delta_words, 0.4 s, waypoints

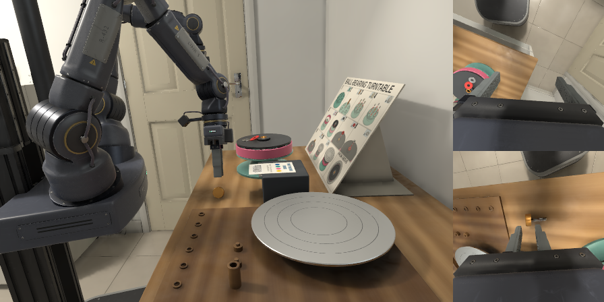R -43 261 712, -2 96 -26, 8 26 96, 25. L -106 63 1108, 0 100 0, -20 0 98, 110. Base. Camera 329, -2 28 96, 100 8 0

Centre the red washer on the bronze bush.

R right 30 up 70 away 49 tipaway 5 ccw 1 tipright 7 open 22 L right 0 B500500500
